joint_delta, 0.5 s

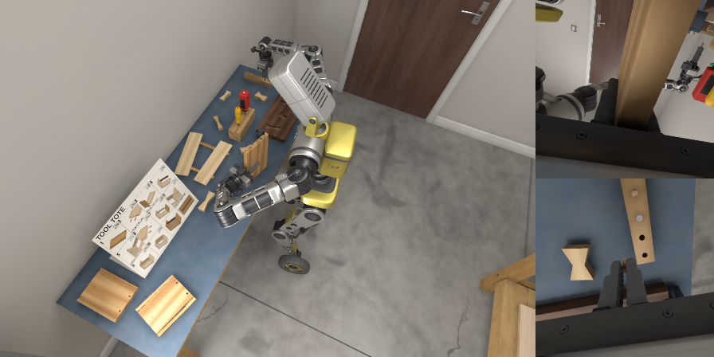R joints 83 76 -95 63 -87 79 -4, 412 -592 104, -1 -1 -100, -16 -99 1, 6. L joints 76 40 -126 97 12 60 38, 287 23 117, -42 -91 1, 91 -42 1, 18. Torso joints 447. Base. Camera 12 904 1473, 12 -51 -85, -96 -27 3

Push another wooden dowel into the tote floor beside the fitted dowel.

R536587542832461571747494 L501500496499497496502482 B500500500
